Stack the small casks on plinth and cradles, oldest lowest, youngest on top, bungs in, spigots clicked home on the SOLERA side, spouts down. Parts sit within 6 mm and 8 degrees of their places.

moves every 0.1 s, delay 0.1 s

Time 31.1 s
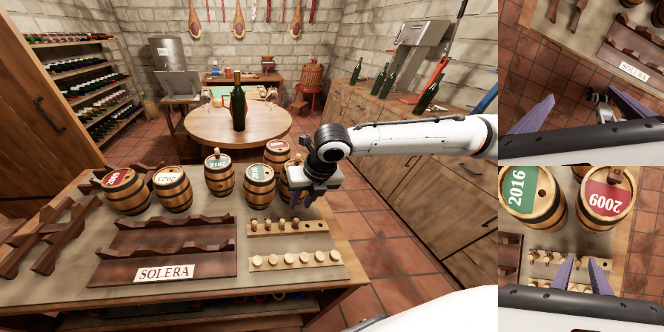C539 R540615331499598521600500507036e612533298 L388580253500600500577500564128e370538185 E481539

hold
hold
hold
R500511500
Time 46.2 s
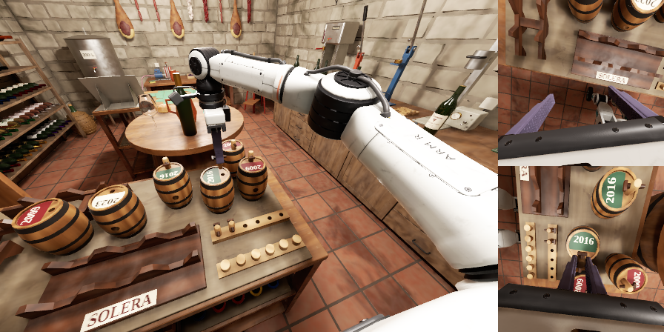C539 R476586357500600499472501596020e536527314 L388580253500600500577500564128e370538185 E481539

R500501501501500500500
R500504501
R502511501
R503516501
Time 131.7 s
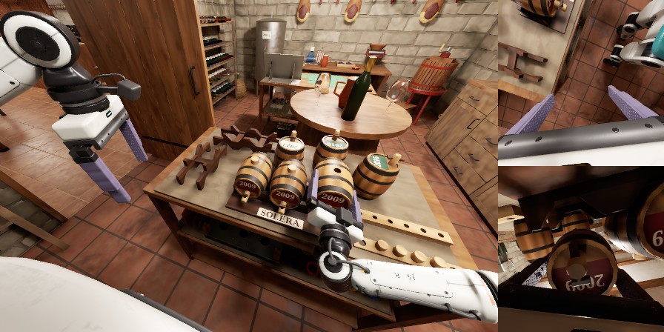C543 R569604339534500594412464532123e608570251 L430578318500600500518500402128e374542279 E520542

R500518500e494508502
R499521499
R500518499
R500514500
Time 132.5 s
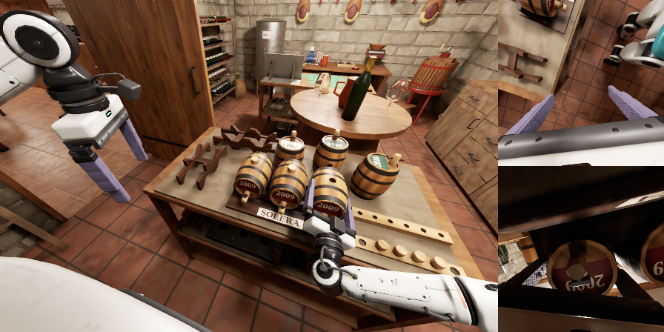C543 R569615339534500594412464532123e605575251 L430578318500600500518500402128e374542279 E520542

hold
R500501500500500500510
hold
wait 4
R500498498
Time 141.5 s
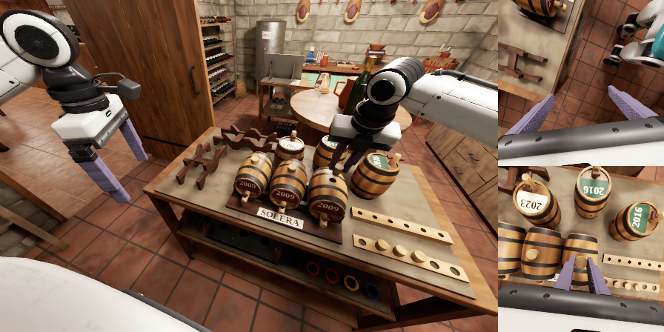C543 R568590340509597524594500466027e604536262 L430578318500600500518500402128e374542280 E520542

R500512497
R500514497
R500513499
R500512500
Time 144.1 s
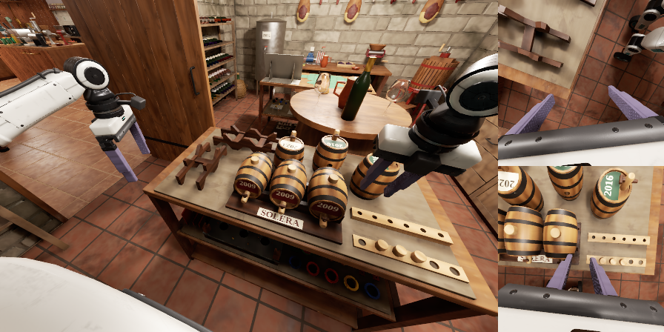C543 R580586316507598520591502458042e620536244 L411595349500600499518498402128e377546285 E520542

R530494441493508503500 L473525546
R530494441494508503500 L473525545
R530493441494507503500 L475522541
R530493441493507503500 L479517534
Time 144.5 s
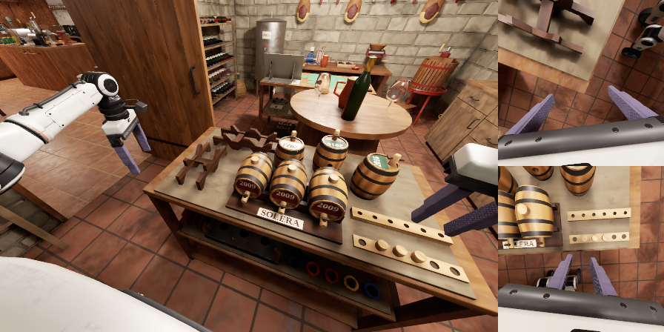C543 R595583288504599511584503447042e630536222 L397608370501600498518498402128e387551296 E520542

R530493441493508503500 L486511524
R530494441493507502500
R528494446495506502500
R523495455496504501500 L500499501
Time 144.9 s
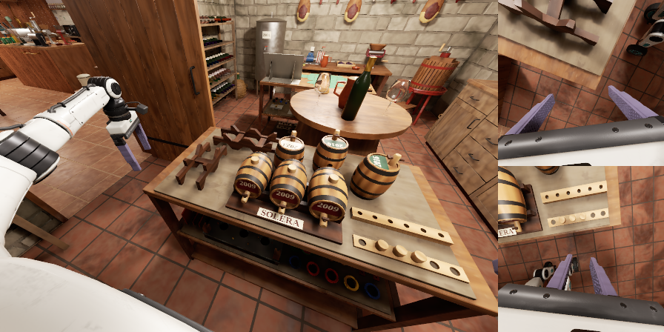C543 R608580263501600503578501438042e633538198 L392612378500600499518499402128e396552304 E520542

R515496470 L500500501501500500500
R507499487
hold
hold
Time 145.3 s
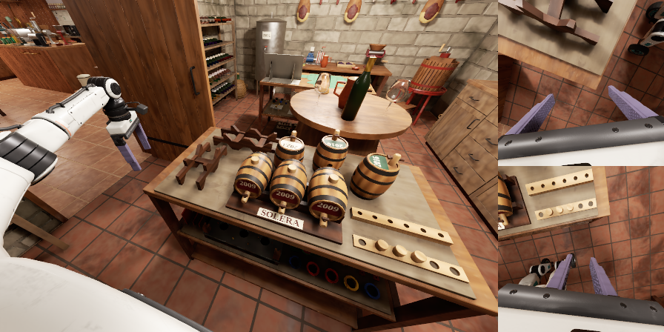C543 R613578252500600501577500436042e632539185 L392612378500600500518500402128e395552303 E520542

hold
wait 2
L500501500
L500502500
L500501500
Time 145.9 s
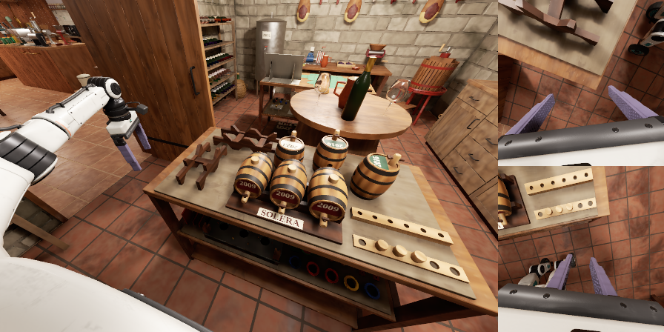C543 R613579252500600500577500436042e632539185 L392612378500600500518500402128e395552303 E520542

hold
hold
B504500501
B516500503
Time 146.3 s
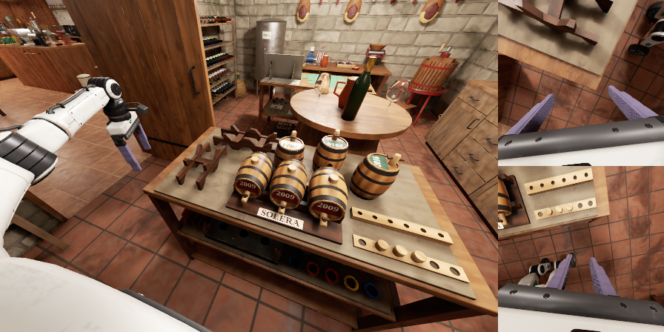C543 R613579252500600500577500436042e632539185 L392612378500600500518500402128e395552303 E520542

B531500506
B545500508
B552500509
B552501509
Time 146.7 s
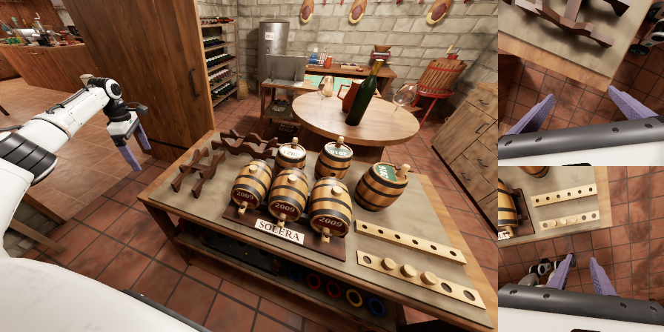C543 R613579252500600500577500436042e631539182 L392612378500600500518500402128e394552301 E520542

B546501508
B535500507
B519500504
R500499498 B505500498
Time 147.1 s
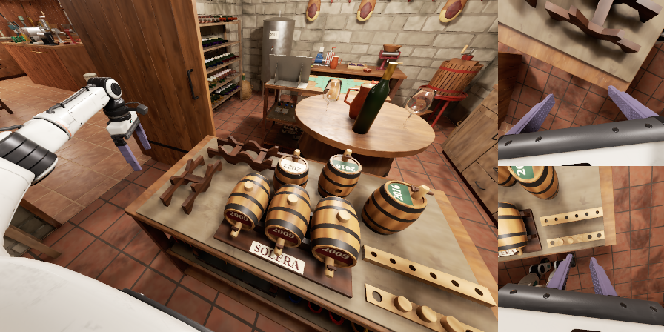C543 R613579252500600499577500436042e631539183 L392613377500600500518500402128e395552301 E520542

B498500486
B498500472
R501501500 L502500501 B499500459
R501501500 L502501502 B500500448
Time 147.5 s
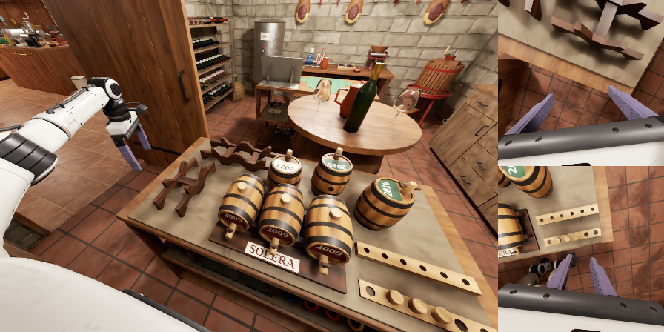C542 R613578252500600500577500436042e632539186 L392612378500600500518500402128e395552303 E520542

L501500501 B501500438
L501499500 B501500432
R501500500 B501500428
L501500500 B500500427
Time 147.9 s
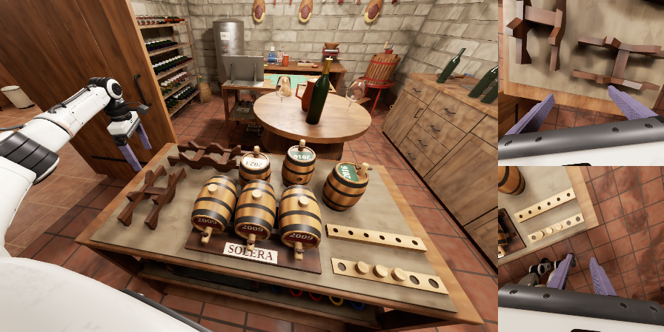C543 R613578252500600500577500436042e632539188 L393612378500600500518500402128e393552301 E520542

B500500429
B500500435
L499500500 B500500443
B500500454
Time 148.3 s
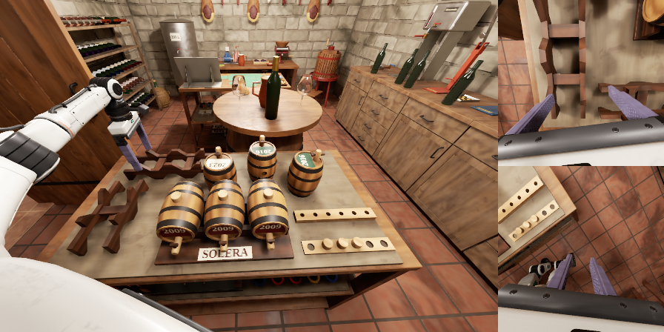C543 R613578252500600500577500436042e632539188 L393612378500600500518500402128e394552301 E520542

L498500500 B500500466
B500500480
R499500501 L499500500
L498500499
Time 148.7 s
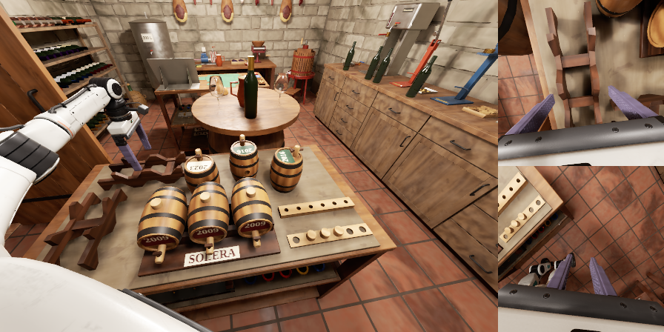C543 R613578252500600500577500436042e631539185 L393612378500600500518500402128e395552303 E520542

R499500501
hold
hold
hold
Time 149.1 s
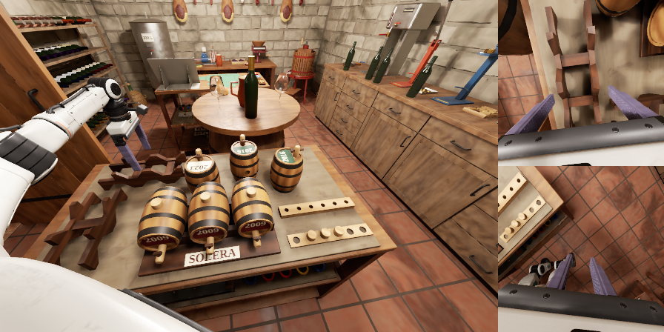C543 R613578252500600500577500436042e632539185 L392612378500600500518500402128e395552303 E520542

hold
L505507503500501500500
L510515506500502500500
L509524506
L505528503500501500500
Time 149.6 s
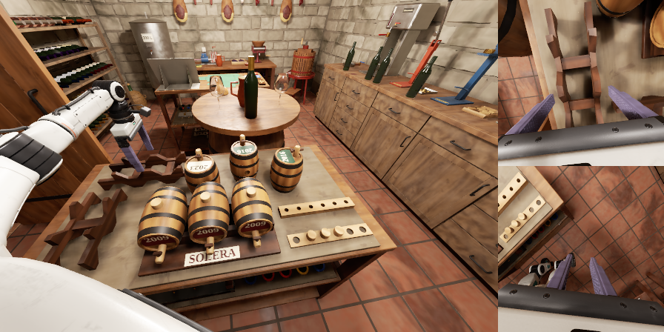C543 R613578252500600500577500436042e632539185 L394615379500600500517500401128e397553304 E520542

L502526501
L500522500
L500517500
L500512501
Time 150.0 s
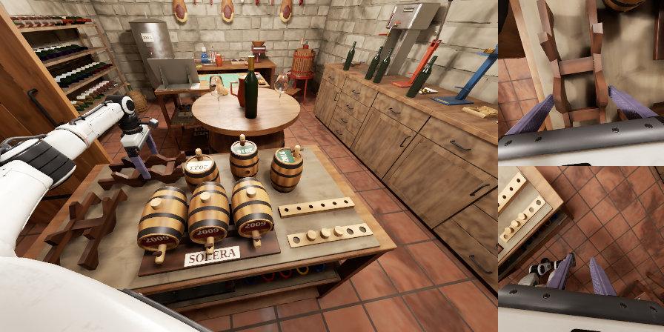C543 R613578252500600500577500436042e632539185 L396625380500600500516500401128e399557305 E520542

L500507500
hold
hold
hold
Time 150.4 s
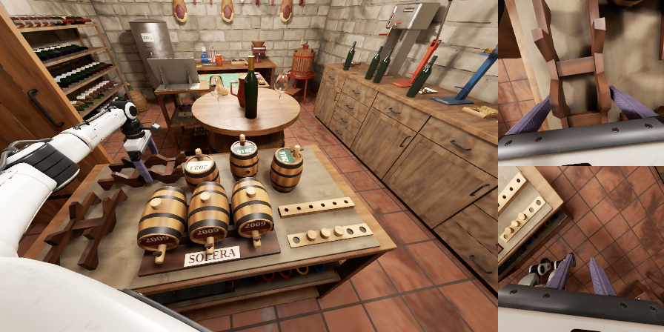C543 R613578252500600500577500436042e632539185 L396630380500600500516500401128e400559305 E520542

L500500500500500500460
L500500500500500500460
L500500500500500500460
hold
L500500500500500500460
L500500500500500500490
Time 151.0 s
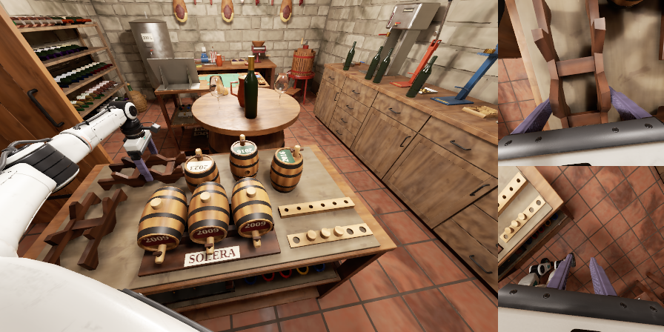C543 R613578252500600500577500436042e632539185 L396630380500600500516500401112e400559305 E520542

L500498500500500500490
L500491500500500500490
L500481500
L500467500
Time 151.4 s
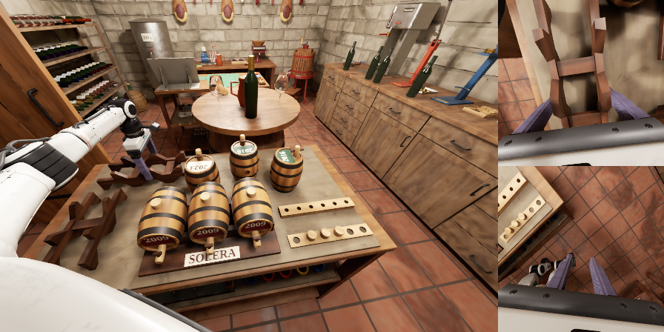C543 R613578252500600500577500436042e632539185 L396628380500600500516500401112e400558305 E520542

L501455500
L501447500
L500444500
L500443500
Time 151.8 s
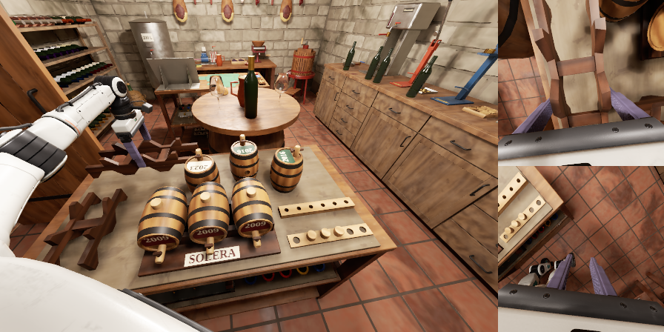C543 R613578252500600500577500436042e632539185 L396608380500600500516500401112e398552305 E520542

L501443500
L501444500
L504445500
L517452501
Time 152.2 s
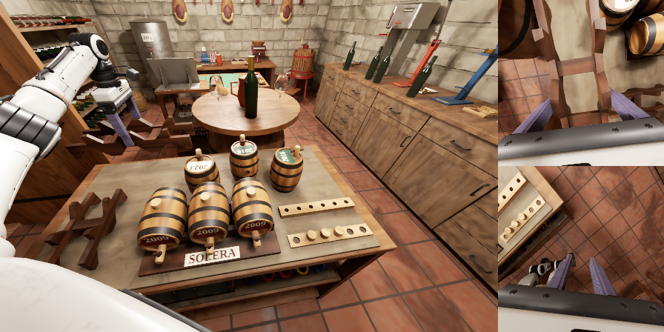C543 R613578252500600500577500436042e632539185 L396584380500600500516500401112e402541308 E520542

L532462501501500499500e513482505
L545477499e506493502
L552491495500501498500e500501499
L555498490e497503498
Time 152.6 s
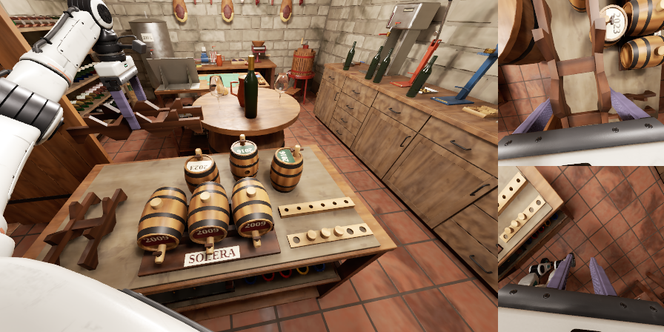C543 R613578252500600500577500436042e632539185 L411570380501600501516501401112e407533311 E520542

L554498485500501497500e495505497
L553498479e495506497
L551498474e495500497
L548498470499501498500e494495496
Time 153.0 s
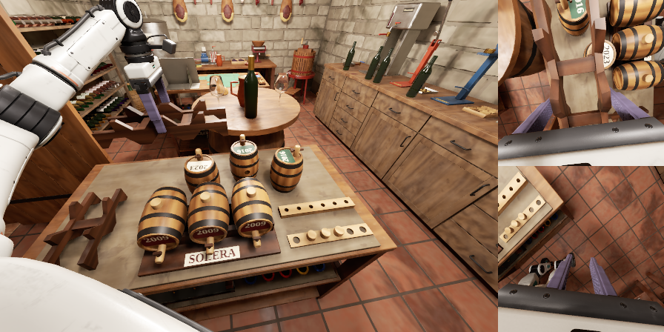C543 R613578252500600500577500436042e632539185 L431570374503600502515501401112e405535310 E520542

L545498467e493491495
L541499462e493486494
L538500458499500499500e493488494
L534502455498500500500e495496496
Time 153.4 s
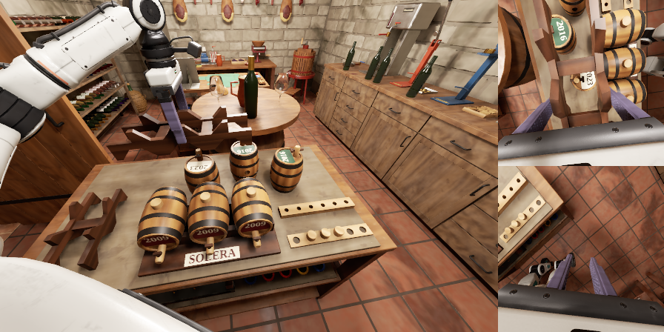C543 R613578252500600500577500436042e632539185 L451570360504600501515501401112e402532308 E520542

L531502453e497499498
L526504451499500500500e497500498
L521506449499500501500e496502498
L515512448499500502500e496502498
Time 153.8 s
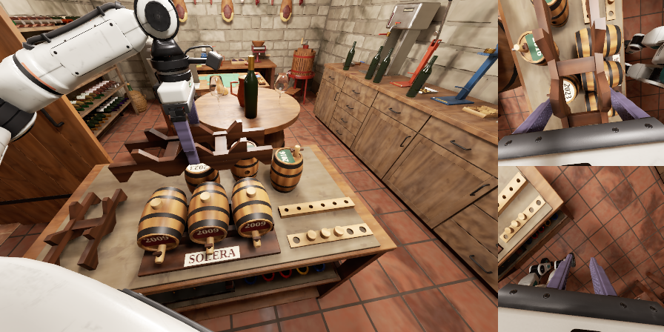C543 R613578252500600500577500436042e632539185 L465572337502600501515501401112e400530306 E520542

L511518452e496505498
L506524468499500501500e495507498
L502527485
L501518495
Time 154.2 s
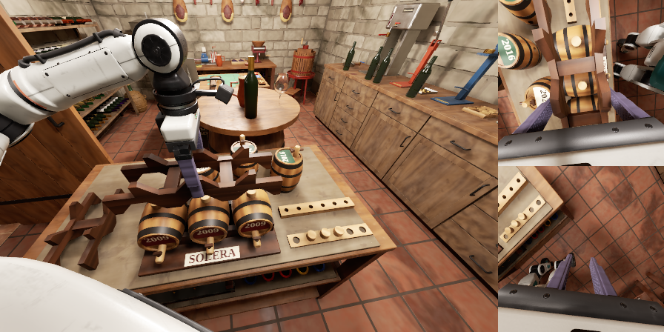C543 R613579252500600500577500436042e632539185 L469581320500600501516501401112e398532306 E520542

L501505499
hold
hold
L500507500
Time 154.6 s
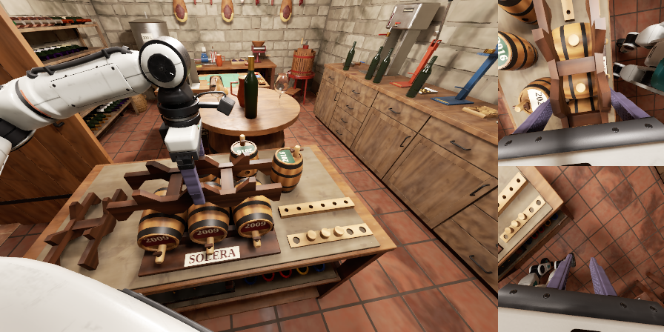C543 R613579252500600500577500436042e632539185 L469585320500600500516500401112e398534305 E520542

L500517500
L499523500
L499523500
L500520499
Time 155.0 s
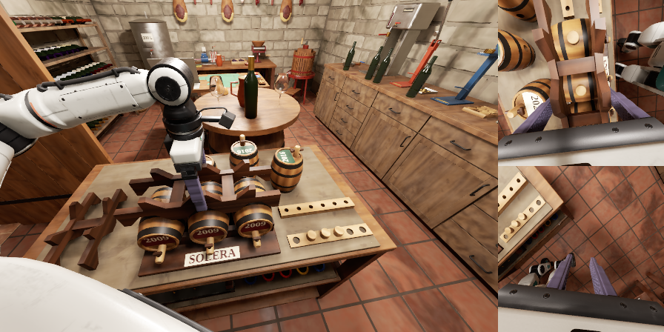C543 R613579252500600500577500436042e632539185 L469593320500600500516500401112e397537305 E520542

L500515499
L500511500
L500508500
hold
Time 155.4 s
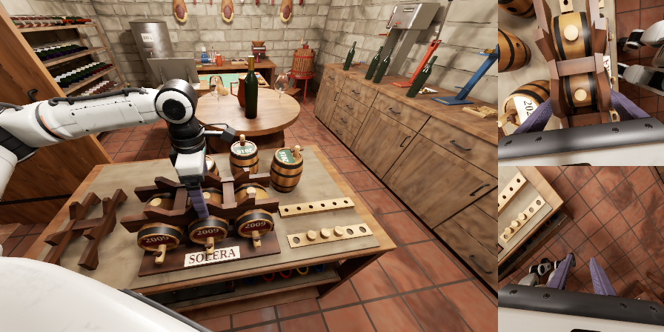C543 R613579252500600500577500436042e632539185 L469600320500600500516500401112e396540304 E520542

hold
R500500500500500500540 L501502500500500499516
R500500500500500500540
R500500500500500500540
R500500500500500500540 L500501500500500500500
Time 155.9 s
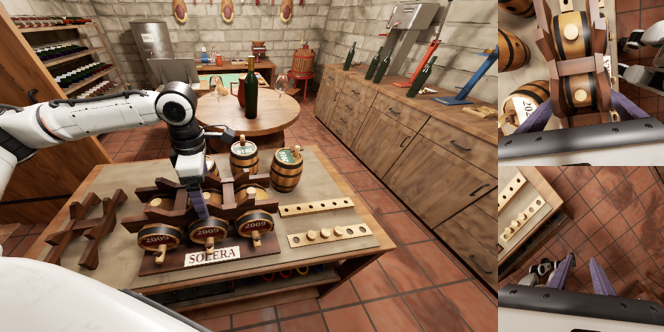C543 R613579252500600500577500436042e632539185 L469600320500600500516500401118e396541305 E520542

R500500500500500500540
R500500500500500500540
R500500500500500500540
R500500500500500500540
R500500500500500500540
R500500500500500500540
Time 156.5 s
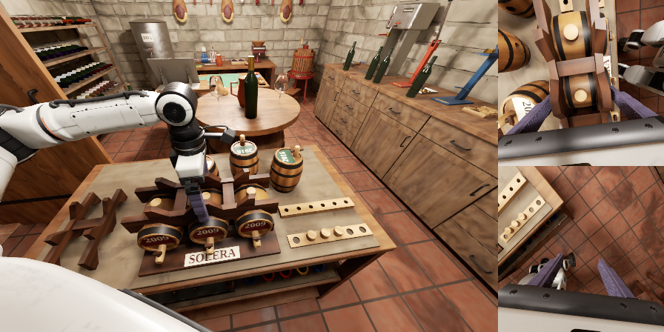C543 R613579252500600500577500436082e632539185 L469601320500600500516500401128e396541304 E520542

R500500500500500500540
R500500500500500500540
R500500500500500500521
hold
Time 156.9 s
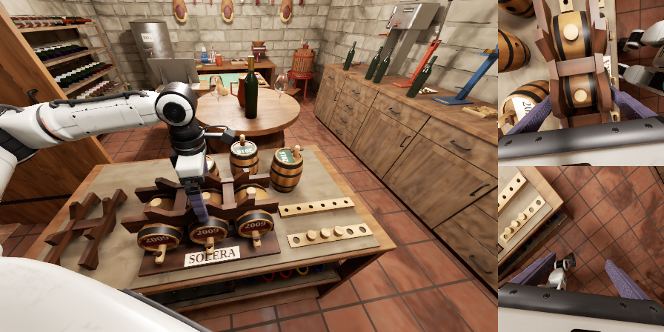C543 R613579252500600500577500436118e632539185 L469601320500600500516500401128e396541304 E520542

hold
hold
R499500503500499500500 L500499500
R495500516501495500500 L500493500
R491500531502488499500 L500485500
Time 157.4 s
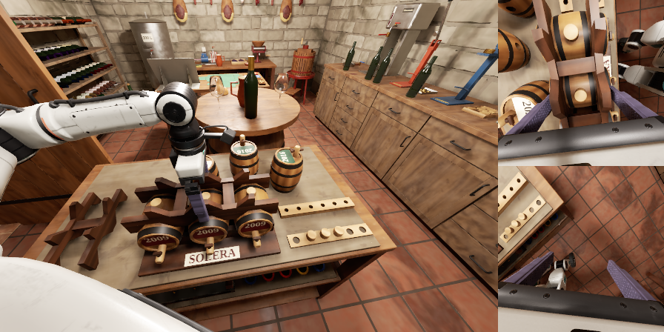C543 R613579252500600500577500436128e632539186 L469601320500600500516500401128e396541304 E520542

R489501543503473498500 L500475501
R487501549505459497500 L498467500500499500500e502485500
R487501549506453495500 L487464499500493500500
R488500546507451494500 L472467498499485500500
